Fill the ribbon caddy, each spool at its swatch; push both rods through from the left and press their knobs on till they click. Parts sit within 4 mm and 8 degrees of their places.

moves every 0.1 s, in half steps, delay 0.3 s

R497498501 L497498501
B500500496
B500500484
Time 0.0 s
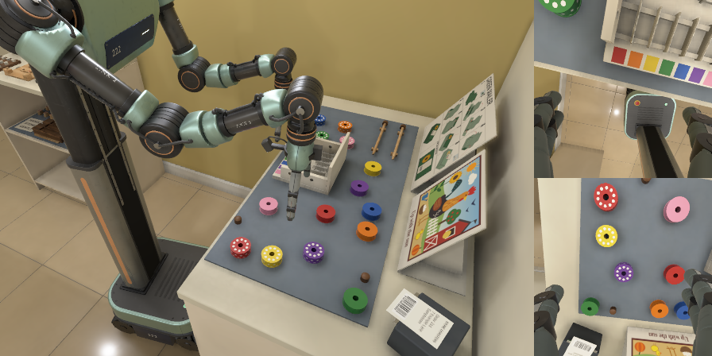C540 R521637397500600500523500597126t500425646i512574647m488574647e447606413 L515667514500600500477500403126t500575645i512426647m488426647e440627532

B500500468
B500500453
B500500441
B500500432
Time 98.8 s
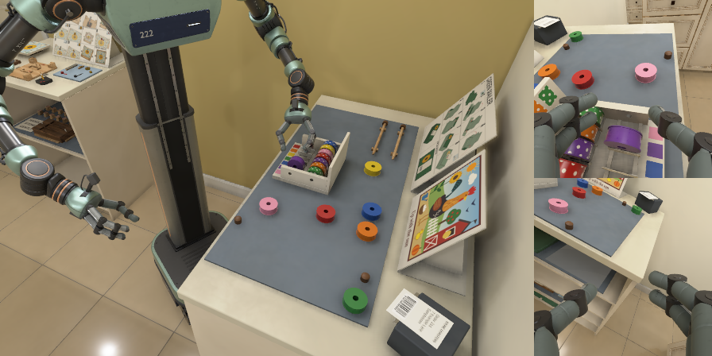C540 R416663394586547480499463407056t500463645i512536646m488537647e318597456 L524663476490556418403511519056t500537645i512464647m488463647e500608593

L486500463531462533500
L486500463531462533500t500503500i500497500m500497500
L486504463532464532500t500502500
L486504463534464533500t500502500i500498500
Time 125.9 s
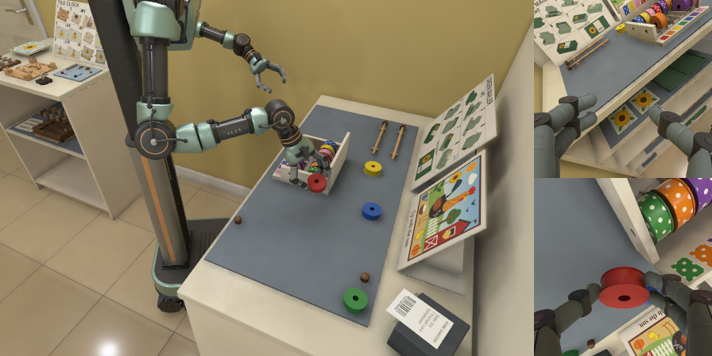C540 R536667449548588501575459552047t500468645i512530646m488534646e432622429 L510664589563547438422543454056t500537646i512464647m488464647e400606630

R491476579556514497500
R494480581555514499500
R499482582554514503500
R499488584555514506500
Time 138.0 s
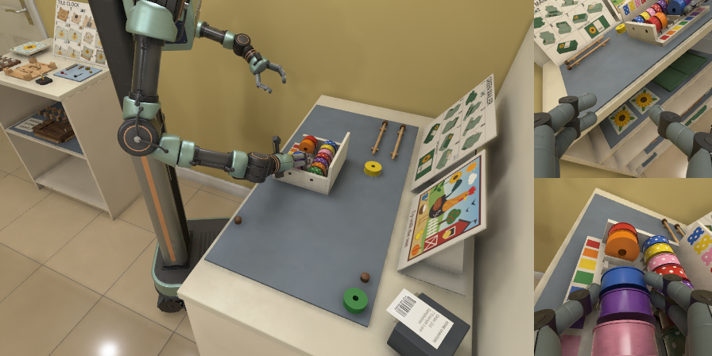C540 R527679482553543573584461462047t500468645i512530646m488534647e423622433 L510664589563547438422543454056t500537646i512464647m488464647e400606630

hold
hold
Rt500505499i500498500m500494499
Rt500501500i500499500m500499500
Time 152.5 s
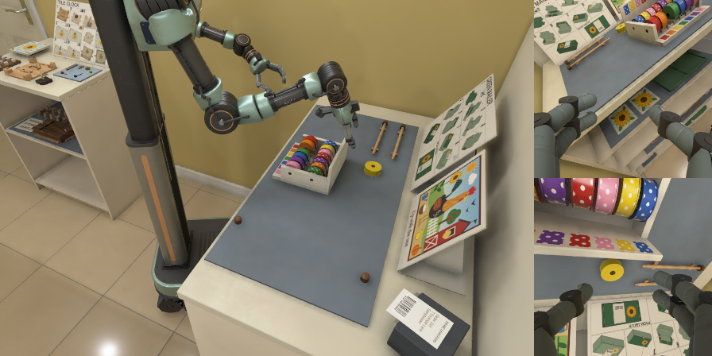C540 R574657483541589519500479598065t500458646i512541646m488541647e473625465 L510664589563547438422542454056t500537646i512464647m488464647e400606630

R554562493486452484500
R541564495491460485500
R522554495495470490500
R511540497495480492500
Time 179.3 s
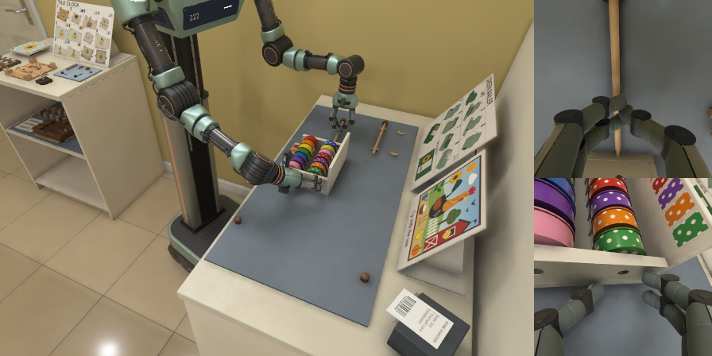C540 R536684454568562539572451452041t500470646i512528646m488529647e437623479 L571680532498600495591500459000t500504643i512496646m488496646e511627586

L506478551509492496500t500518501i500484501m500483501
L507496554508494498500t500512501
L505512541507494497500
L502518520t500501500i500498500m500498500
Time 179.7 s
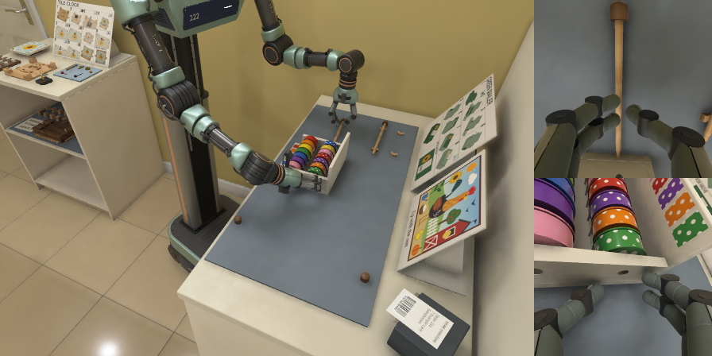C540 R536684454568562539572451452041t500470645i512528646m488529647e438623480 L572676538500600499593500462018t500518645i512484647m488484647e512627590

hold
L499500502
R497498501
Lt500499501i500501500m500501500
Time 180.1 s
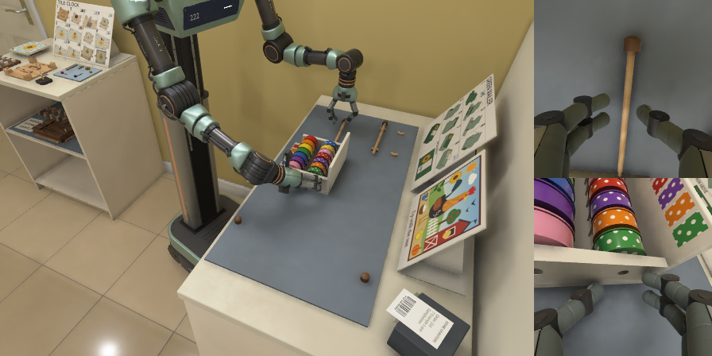C540 R536684454568562539572451452042t500470645i512528646m488529647e438623480 L573679544501600502593500465028t500523645i512478647m488478647e512627594

hold
Rt500500501
Rt500501500 L501508498502502501500
L506524494503504499500
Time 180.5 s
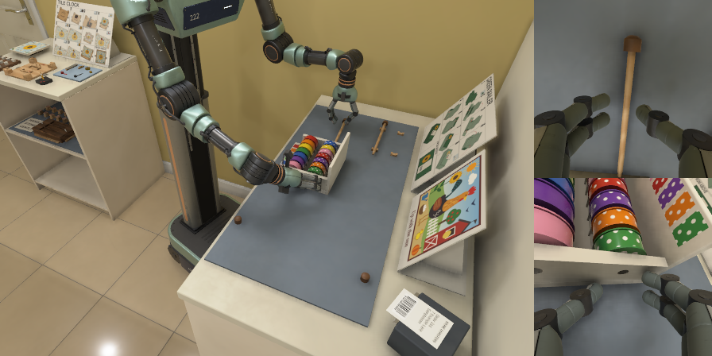C540 R536684454568562539572451452042t500469646i512528646m488529647e437623480 L574679544501600502593500464027t500522646i512478647m488479647e512627594

L506536494i500501500
L502538497
L500534500t500496499i500502499m500502499
L497526501t500493498i500505499m500505499
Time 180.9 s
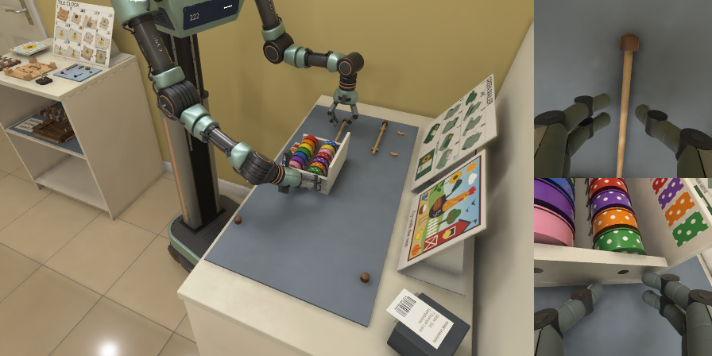C540 R536684454568562539572451452042t500470646i512528646m488529647e437623480 L574682543501600503593500463026t500522646i512479647m488479647e512627592

L497516501500500500500t500499500i500501500m500502500
hold
L497504501
Lt500497501i500504500m500502501
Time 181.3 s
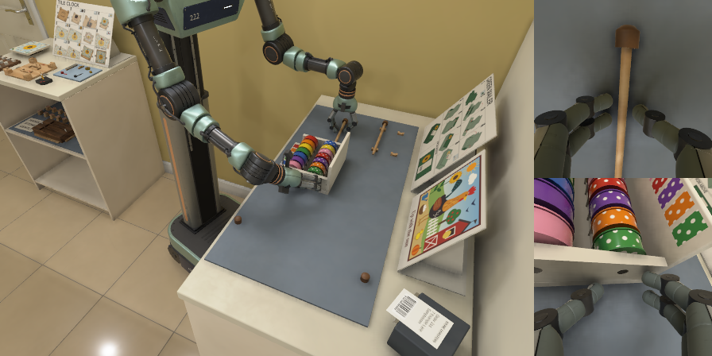C540 R536684454568562539572451452041t500470646i512528646m488529647e437623480 L575689543501600503593500463019t500518645i512482646m488482646e512627590

Lm500503501
Lt500496500i500505500
Lt500494500i500505500m500505500
Lt500494500i500505500m500505500
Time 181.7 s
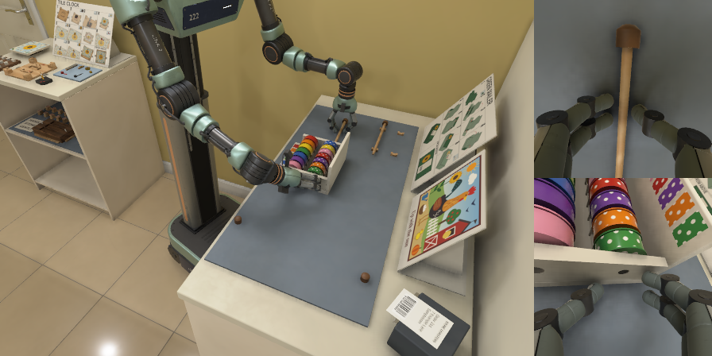C540 R536684454568562539572451452041t500470646i512528646m488529647e437623479 L575689543501600503593500463017t500517646i512484647m488482647e512627590

Lt500495500i500505500m500505500
Li500502500m500505500
Lt500500499i500500499m500505500
Lt500499500i500502500m500501500
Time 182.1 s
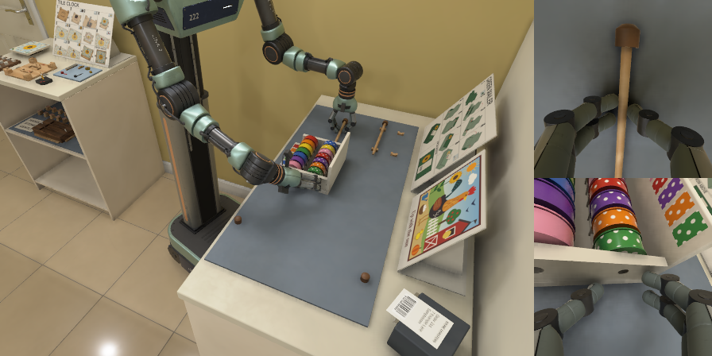C540 R536684454568562539572451452041t500470646i512528646m488529647e438623479 L575689543501600503593500463008t500512646i512488647m488486647e512627590

Lt500493497i500506498m500504498
Lt500486494i500510496m500507497
Lt500483492i500513495m500510496
L495502504i500512495
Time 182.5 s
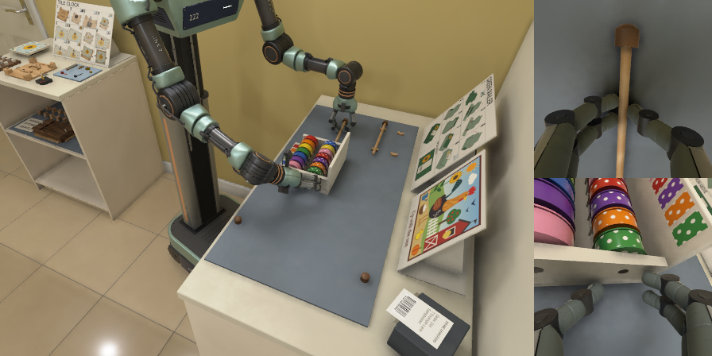C540 R536684454568562539572451452041t500470646i512528646m488529647e437623480 L575689543501600503593500463007t500512646i512488647m488488647e512627590

L499492509m500510496
L502478515
L509468520500502500500
L512466522499504502500
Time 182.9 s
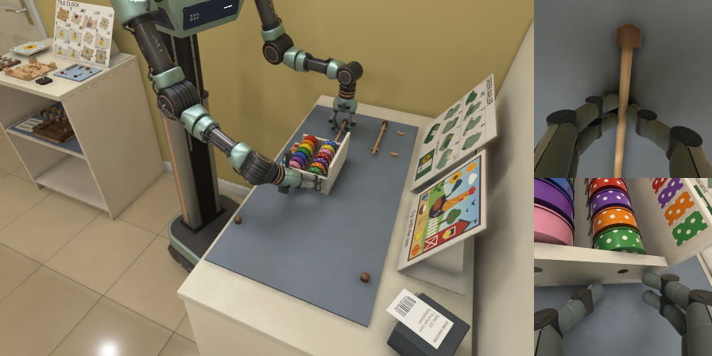C540 R536684454568562539572451452041t500470646i512528646m488529647e437623480 L575689543501600503593500463005t500510645i512489647m488489646e512627591

L513470520497506501500
L513474517
L505486510
L501492506500502500500
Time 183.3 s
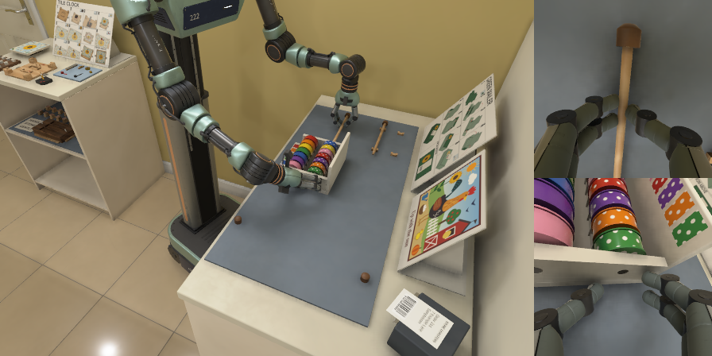C540 R536684454568562539572451452041t500470646i512528646m488529647e437623480 L578682547501600502592500460005t500510645i512489647m488489646e515626596

hold
L497498501
hold
hold
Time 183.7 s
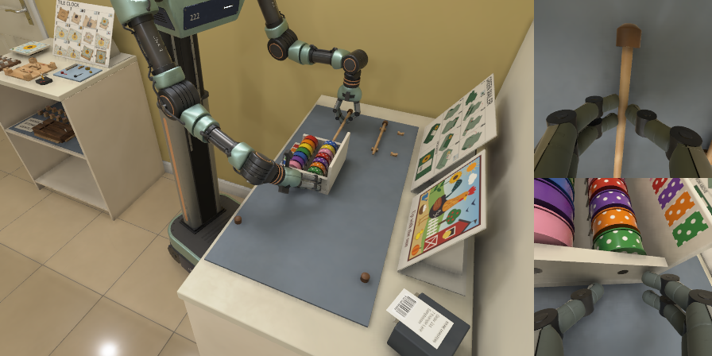C540 R536684454568562539572451452041t500470646i512528646m488529647e437623480 L579681548501600502591500459005t500510645i512489647m488489646e516625597

hold
L497498498
hold
L497498501
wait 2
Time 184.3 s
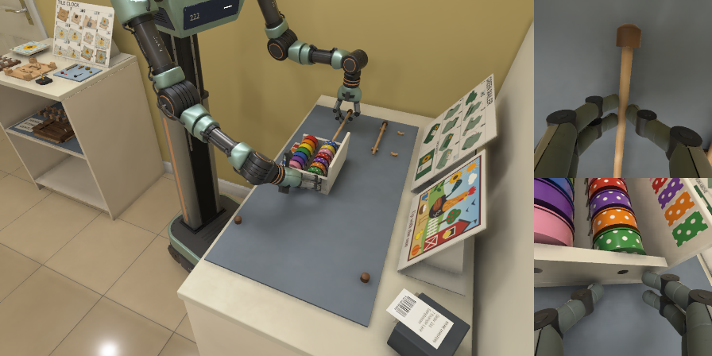C540 R536684454568562539572451452041t500470646i512528646m488529647e437623480 L579681548501600502591500459005t500510645i512489647m488489646e516625597

R498498503 L495496492499498502500
R499498506 L492494483497498501500
R499498506 L490494478498498499500
L491494480498498499500
L492496483
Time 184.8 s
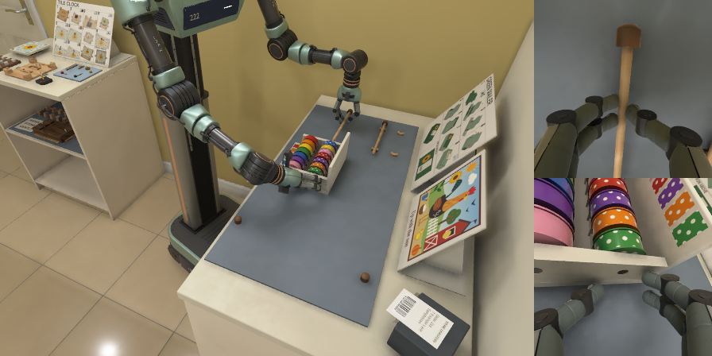C540 R536684454568562539572451452041t500470646i512528646m488529647e437623480 L578681548500600502591501460005t500510645i512489647m488489646e516625597

L491498485
Ri500500501 L491498485
L492498486
L494498491
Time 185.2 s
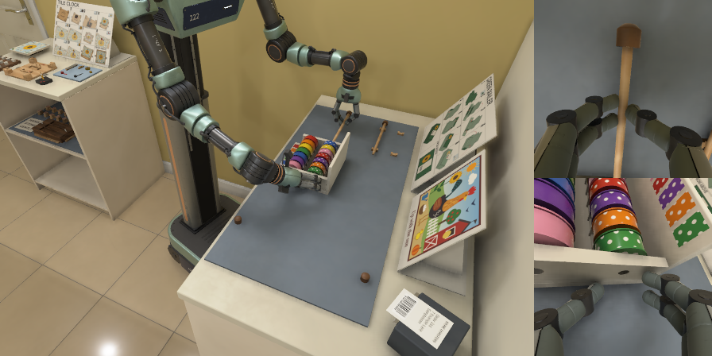C540 R536684454568562539572450452041t500471645i512528646m488529647e437624480 L577680543500600500592500461005t500510645i512489647m488489646e514626593

L497498498
hold
hold
hold
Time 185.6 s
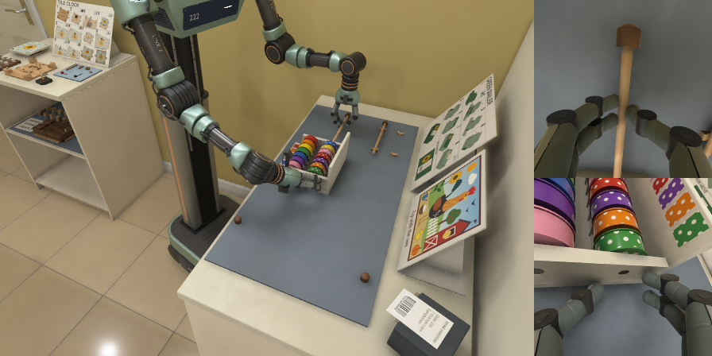C540 R536684454568562539572451452041t500471646i512528647m488529647e437624480 L575680540500600500592500461005t500510645i512489647m488489646e513626590

hold
Ri500501500 L500498504
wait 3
Rt500499500 L495498492
L491498485
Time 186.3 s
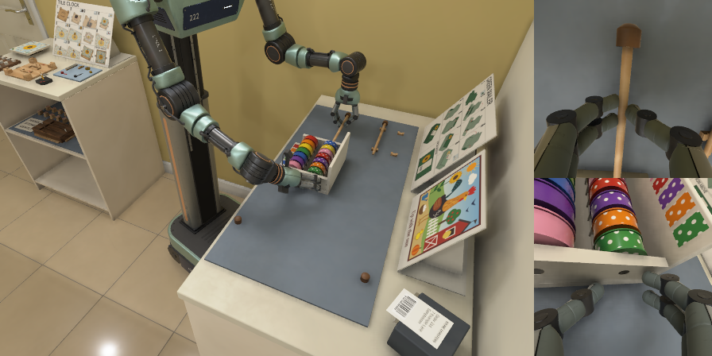C540 R536684454568562539572451451041t500471645i512529647m488529647e437624480 L575680540500600500592500461005t500510645i512489647m488489646e514626591

L489498479
L489498479
L489498476
L487498475
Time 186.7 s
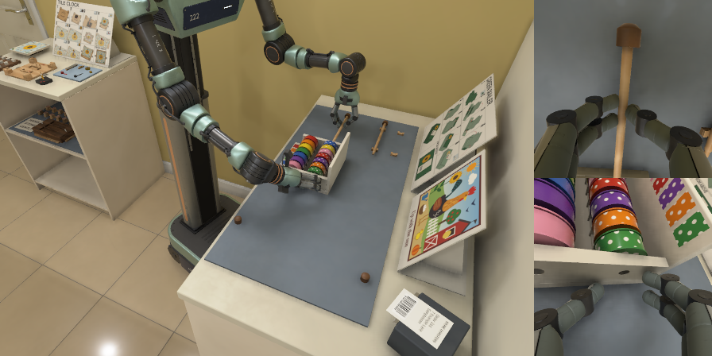C540 R536684454568562539572451451041t500471645i512529647m488529647e437624480 L575680539500600501592500461005t500510645i512489647m488489646e513627589

L488498481
Lt500486494
L495496492
hold
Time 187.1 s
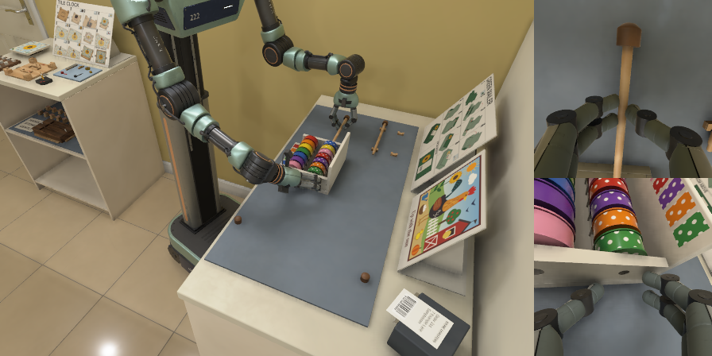C540 R536684454568562539572451451041t500471645i512529647m488529647e437624480 L573680535500600501592500461005t500510645i512489647m488489646e511627585

Lt500489496i500509497m500508497
Lt500496499i500503499m500503499
Lt500501500i500499500m500499500
Lt500502500i500498500m500498500
Rt500498501 Lt500503500i500497500m500497500
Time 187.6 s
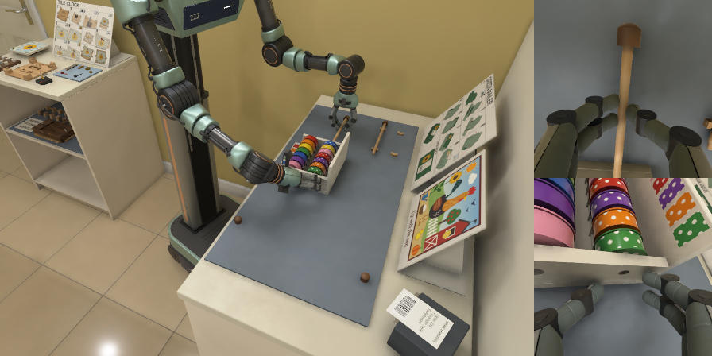C540 R536684454568562539572451452041t500471645i512529647m488529647e437624480 L573680535500600501592500461005t500511646i512489647m488488646e511627585

Lt500503499i500497499m500497499
Lm500498500
Lt500502500i500498500
L498496503t500502500
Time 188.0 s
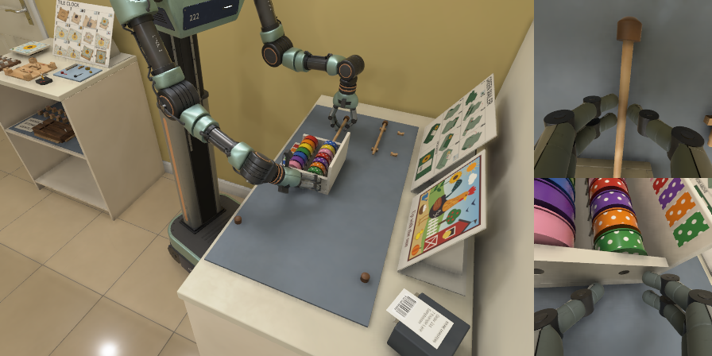C540 R536684454568562539572451451041t500471646i512529647m488529647e437624480 L573680534500600500592500461010t500514646i512487647m488486646e511627584

Rt500498500 L501480506
Ri500499500 L504464512
L515460528
L527468547
L538480564499502502500
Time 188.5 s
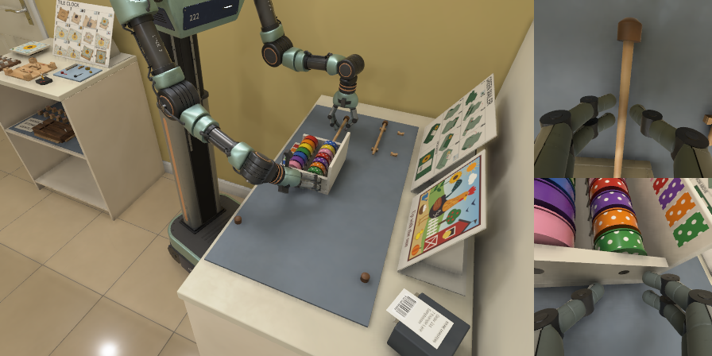C540 R536684454568562539572451452041t500471646i512529647m488529647e437624480 L573679534500600500592500461015t500516645i512484647m488484646e511627585

L543492571
L543504574
Rt500499500 L541512570500502500500
L532522555
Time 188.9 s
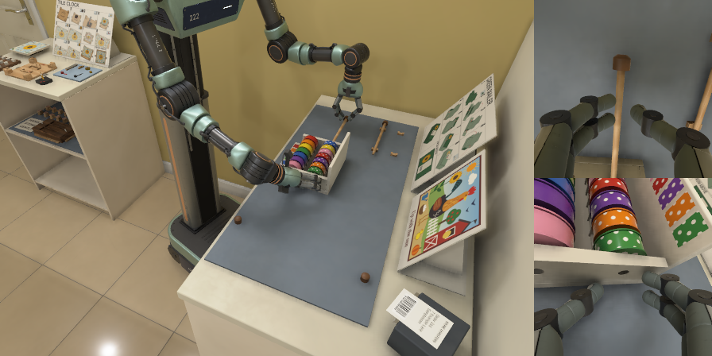C540 R536684454568562539572450452042t500470646i512528647m488529647e437624480 L578672542500600500592500460016t500517645i512484647m488484646e517625593

L522532540500502500500
Ri500501500 L510534518498502499500
Ri500501500 L501528503
L495516497
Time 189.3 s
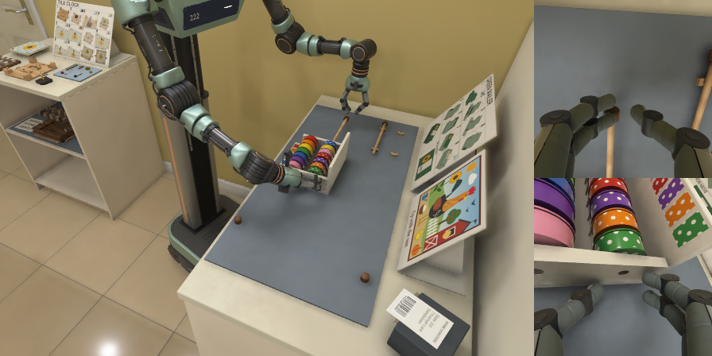C540 R536684454568562539572450452042t500470645i512528647m488529647e437624480 L587676557499600500591501459016t500517645i512484647m488484646e524620605

hold
Ri500499500
Ri500499500 L499496502500500500500
Ri500499500 L498498499
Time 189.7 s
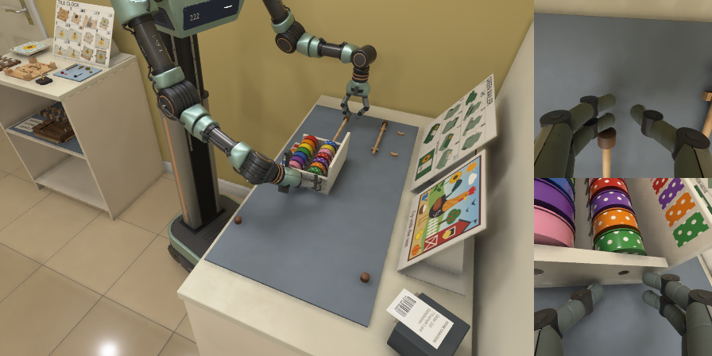C540 R536684454568562539572450452042t500470645i512529646m488529647e437624480 L588681558500600499591500458016t500517645i512484647m488484646e523621605

Ri500499500 L495496492
R500498507i500499500 L491496488
Ri500500501 L491494485
Rt500499501i500500501 L489494479
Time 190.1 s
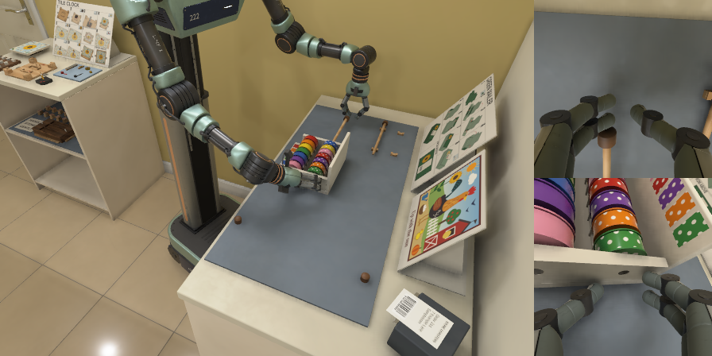C540 R536684454568562539572450452042t500470645i512529646m488529647e437624480 L588681557499600499591500458016t500517645i512484647m488484646e523621604

L486492473
R501498510 L483492466
R503498511 L480494460
Rt500499500i500500499 L475498449
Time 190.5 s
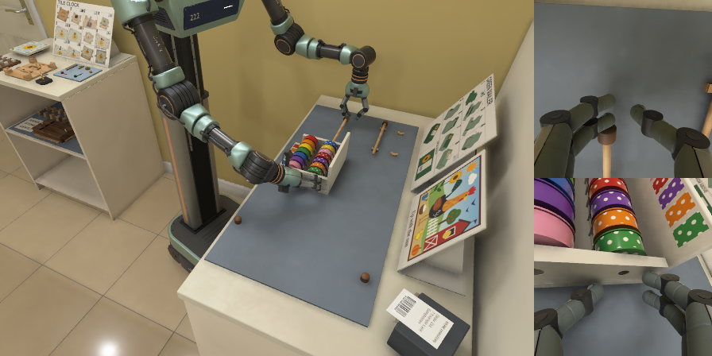C540 R536684454568562538572450452042t500470646i512529647m488529647e437624480 L587680555500600500591500458016t500517645i512484647m488484646e523622602

L470498439
L466498429
R503498511i500499500 L465496424
L461496422m500500501
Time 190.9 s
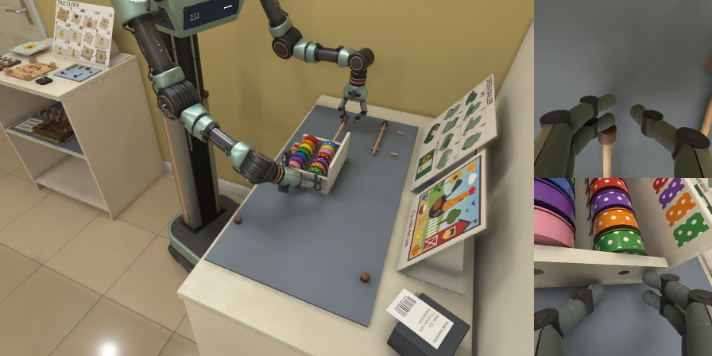C540 R536684454568562538572450452041t500471646i512529647m488529647e437624480 L583680547500600500591500458016t500517645i512484647m488484646e521623597

L462496425
L464498428
L469498436
Ri500498501 L474498444
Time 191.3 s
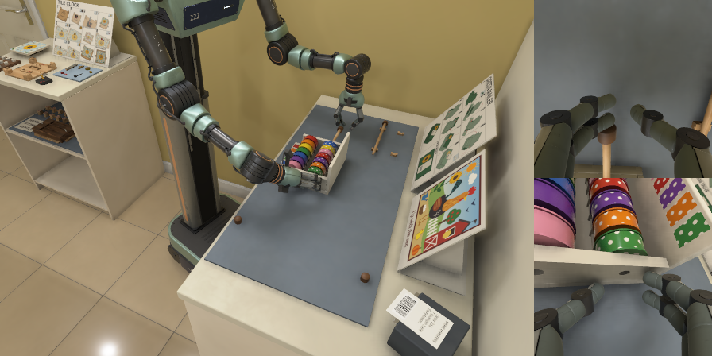C540 R536684454568562538572451452041t500471645i512529646m488529647e437624480 L577680532500600500591500458016t500517645i512484647m488484647e515626582

Rt500498501 L476498455m500500499
L480496464
L486498477
hold
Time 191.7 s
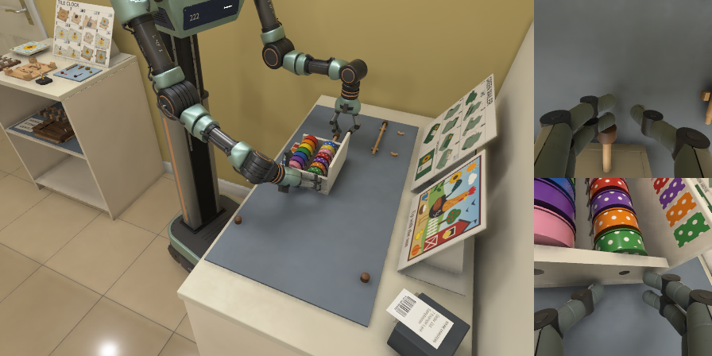C540 R536684454568562538572450452041t500471646i512529647m488529647e437624480 L572680522500600500591500458016t500517645i512484647m488484647e511625573

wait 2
Rt500498500 L492496490
L493496489
L491496485
L490496482
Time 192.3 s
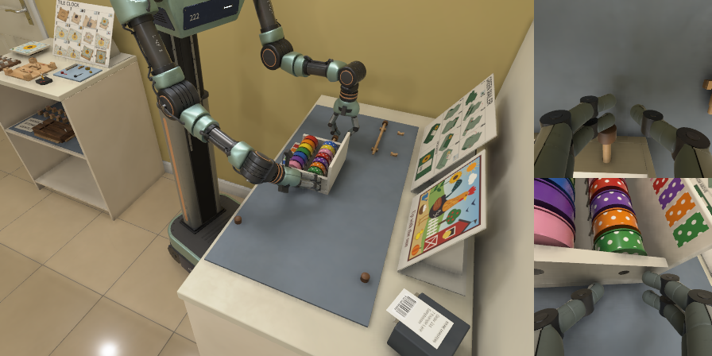C540 R536684454568562538572450452041t500470646i512529647m488529647e437624480 L571680520500600500591500458016t500517645i512484647m488484646e510625572

Ri500499500 L488496481
L488496481
Rt500499500 L488496481
L488496481
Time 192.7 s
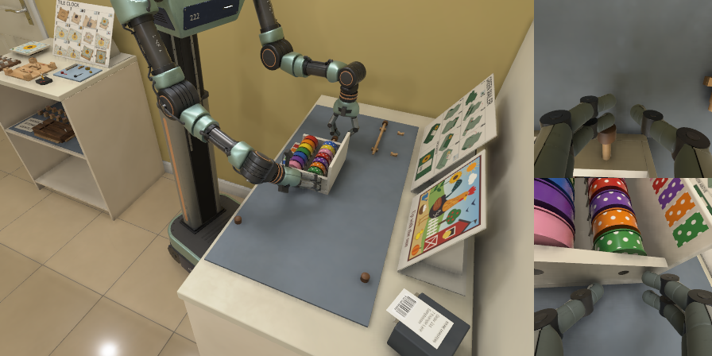C540 R536684454569562538572450452042t500470646i512528647m488529647e437624480 L571680519500600500591500458016t500517645i512484647m488484647e510625571

L488496478
L488496478
L488496481
L490496482
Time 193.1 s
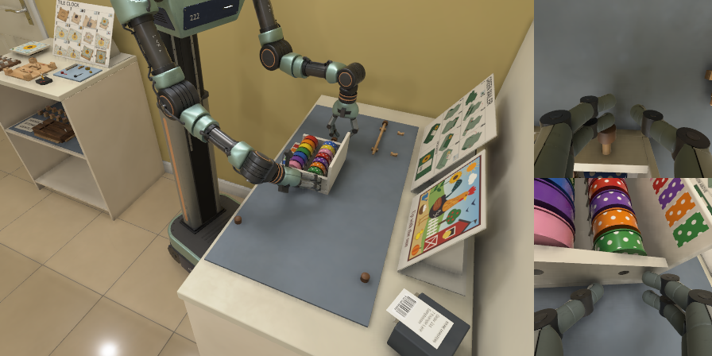C540 R536684454569562538572450452042t500470645i512528647m488529647e437624480 L570680517500600500591500458016t500517645i512484647m488484647e509625568

L490496482m500501500
L488496481
L490496482
R503498514 L490496482
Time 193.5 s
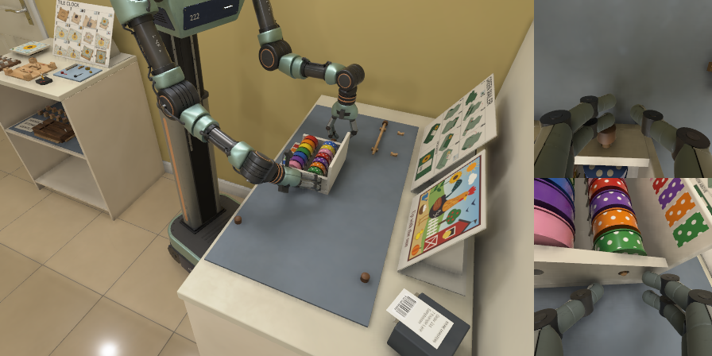C540 R536684454569562538572450452042t500470645i512529647m488529647e437624481 L569680515500600500591500458016t500517645i512484647m488484647e509624567

L489496484
R504498517t500499501 L489496484
L489496484
hold
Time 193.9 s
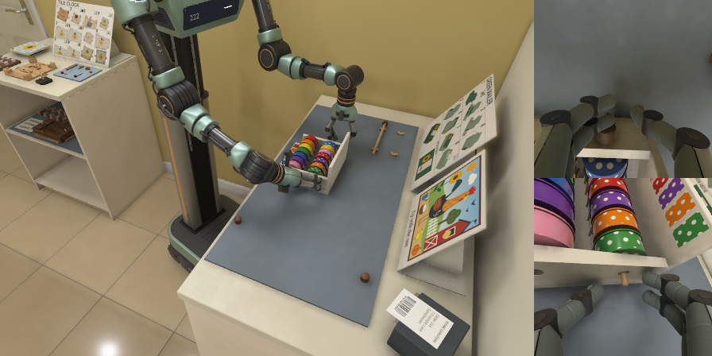C540 R536684454569562538572450452042t500470645i512529647m488529647e437624481 L568680512500600501591500458016t500517645i512484647m488484647e508624565

hold
R500498504 L497494498
R493494493 L503490514
R481486486501502498500 L513478529
R468478483500506500500 L521468546t500504500i500496500m500497500
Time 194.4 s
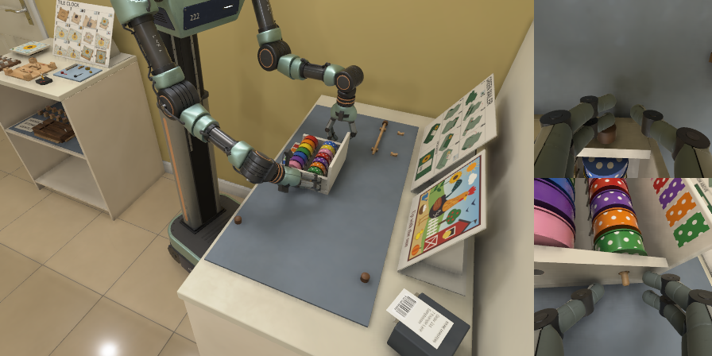C540 R536684454568562538572450452041t500471646i512529647m488529647e437624480 L568680512500600501590500457016t500517645i512484647m488484647e508624565

R465482492502506501500t500501500i500501500 L531472560500498500500
R473488498500506500500t500501499 L540486572500498500500t500504500i500496500m500496500
R484494499 L547498579500496500500t500503500i500497500m500497500
L549504580
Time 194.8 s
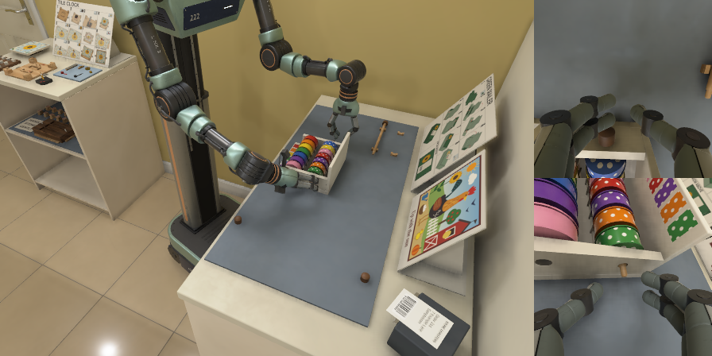C540 R532681451569562537571451450042t500469646i512528647m488529647e432625481 L571675518500600499591500458019t500518645i512483647m488483647e512625572

L544506572499498497500
L535506557
L523502543
R497498501 L516498531
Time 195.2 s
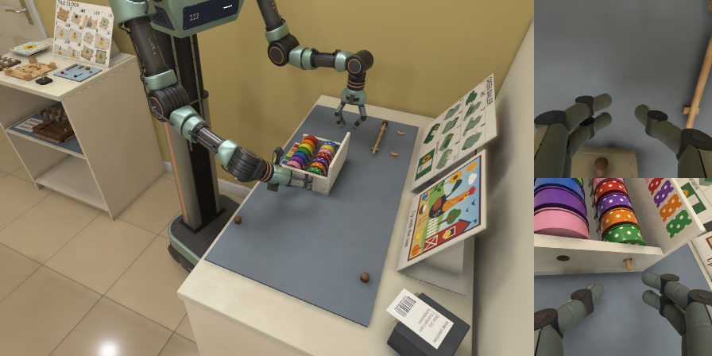C540 R529680451570562536570451448041t500471645i512528647m488529647e429626481 L581675534500600499592500460026t500522645i512479647m488480647e519624586

L507498516
hold
hold
hold
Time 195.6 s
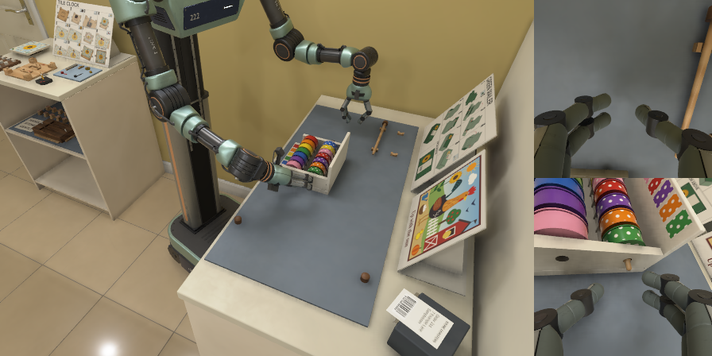C540 R529680451570562536570451448041t500471645i512528647m488529647e429626481 L586676543501600499592499460026t500522645i512479647m488479647e522623591

hold
hold
L497496498
hold
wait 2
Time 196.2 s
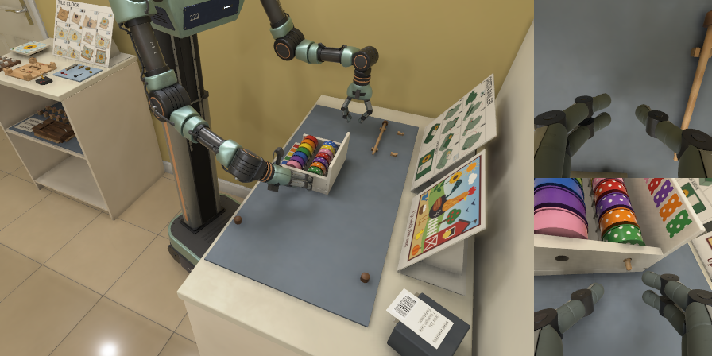C540 R529681451570562536570451448041t500471645i512528647m488529647e429626481 L586676543501600499592499460026t500522645i512479647m488479647e522623591

B500500495
B500500481
B500500463
B500500447
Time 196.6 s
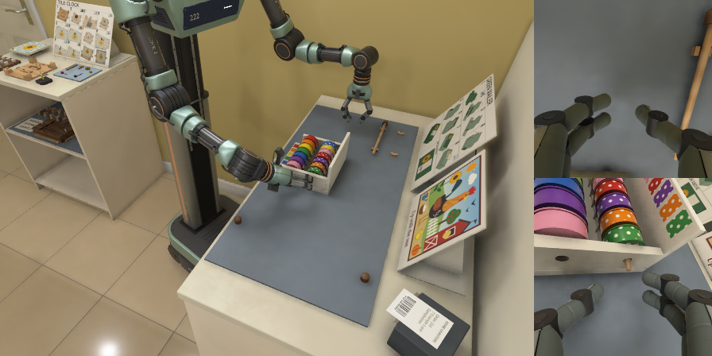C540 R529681451570562535570451448041t500471645i512528647m488529647e429626481 L586676542501600499592499460026t500522645i512479647m488479647e522623591

B500500439
B500500439
B500500448
B500500463
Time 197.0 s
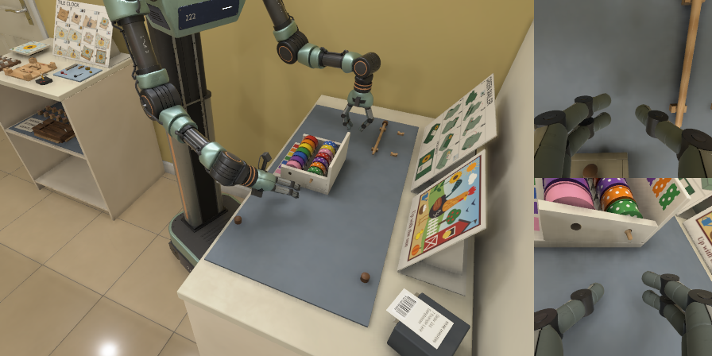C540 R514681439574562526562451439041t500471645i512528647m488529647e419626483 L583676522501600499585499448026t500522645i512479647m488479647e526623579

B500500481
hold
hold
hold
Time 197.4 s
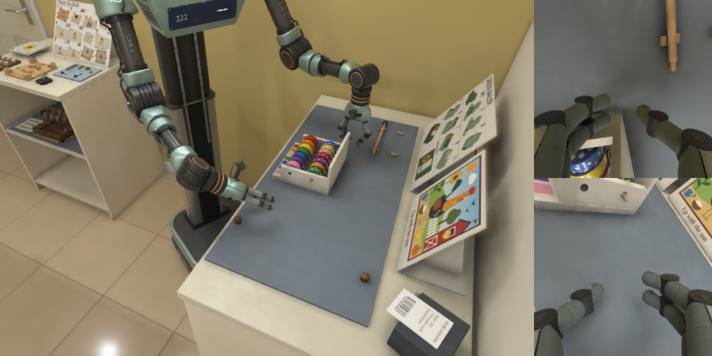C540 R499681431577562517555451432041t500471645i512528647m488529647e411626485 L578676505501600499579499438026t500522645i512479647m488479647e528623568

hold
hold
L505482508
L514468518499498497500
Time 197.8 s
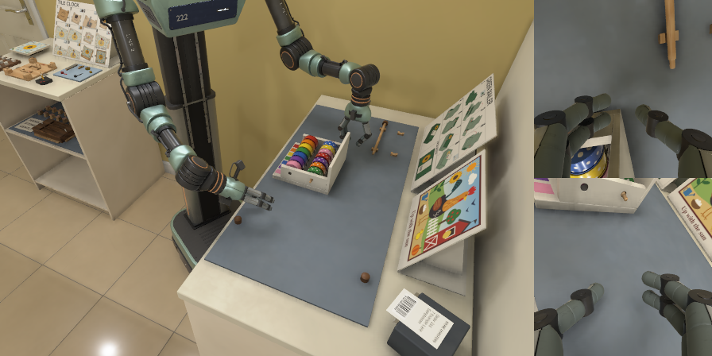C540 R500681431577562517555451432041t500471645i512528647m488529647e411626485 L578676505501600499579499439026t500522645i512479647m488479647e528623568

L532464536
L547470553498496496500
L561478564499494494500
L569486571497490493500
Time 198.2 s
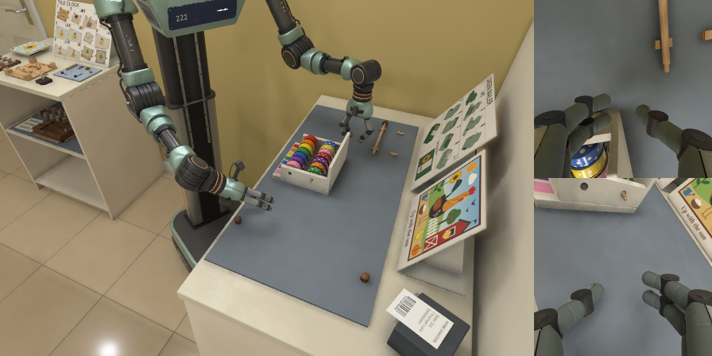C540 R500681431577562517555451432041t500471645i512528647m488529647e411626485 L580672507502600499579498439026t500522645i512479647m488479647e530622570

L572492573497488493500
L572496573497486493500
L572500570497484493500
L568504566494484494500
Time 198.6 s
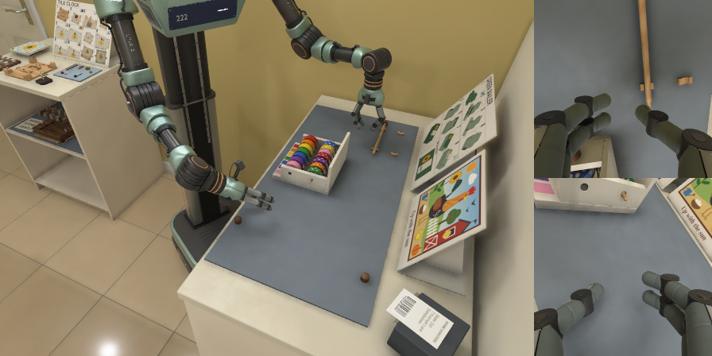C540 R500681432577562517555451432041t500471645i512528647m488529647e411626485 L595668522506600497583493444026t500522645i512479647m488479647e541615585

L558514558494484494500
L544520546496486495500
L526524530498490496500
L512522515499494497500
